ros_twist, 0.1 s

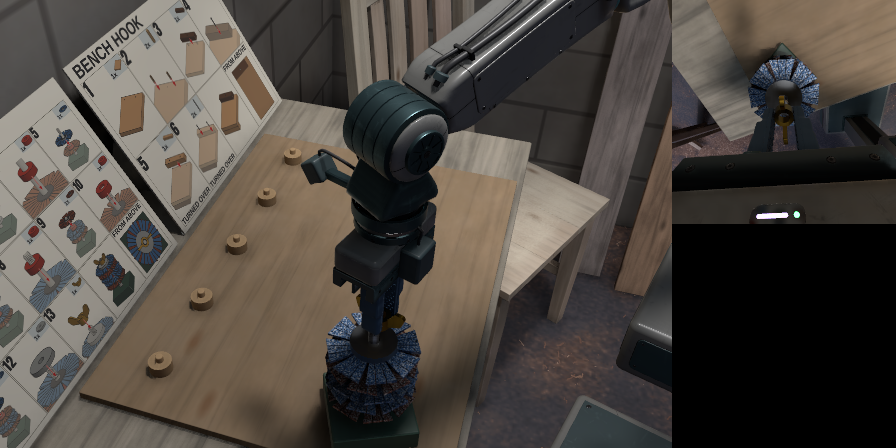R 378 490 199, 1 0 -100, -1 -100 0, 21. Base. Camera 118 955 767, 43 -63 -65, -82 -57 1

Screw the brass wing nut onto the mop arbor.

twist: {linear: {x: 0.012, y: 0.002, z: -0.029}, angular: {x: 0.00, y: 0.00, z: 0.00}}
gripper: {position: 0.000}
cmd_vel: {linear: {x: 0.000, y: 0.000}, angular: {z: 0.00}}
